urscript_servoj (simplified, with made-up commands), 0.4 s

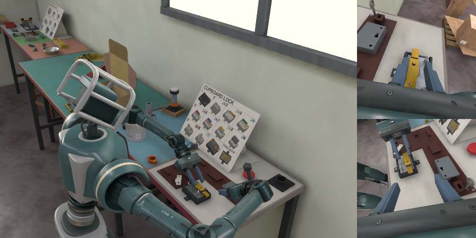R joints 67 70 -63 88 -46 77 -74, 468 -282 140, 5 81 -58, 100 -6 0, 72. L joints 79 26 -93 101 -85 31 -19, 437 -109 70, 6 -82 -57, -100 -8 1, 32. Torso joints 407. Base. Camera -264 -1075 1024, 46 75 -48, 86 -51 2
right: servoj([1.1748, 1.2255, -1.1038, 1.5430, -0.7958, 1.3511, -1.2949])
right: rq_move(88)
left: servoj([1.3828, 0.4495, -1.6166, 1.7597, -1.4782, 0.5416, -0.3386])
left: rq_move(180)
set_torso([0.407])
set_base([0.000, 0.000, 0.0000])

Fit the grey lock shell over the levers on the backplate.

right: servoj([1.3336, 0.8656, -1.2514, 1.3138, -1.0486, 1.3704, -1.2125])
left: servoj([1.5276, 0.5498, -1.5190, 1.8733, -1.3802, 0.6585, -0.2567])
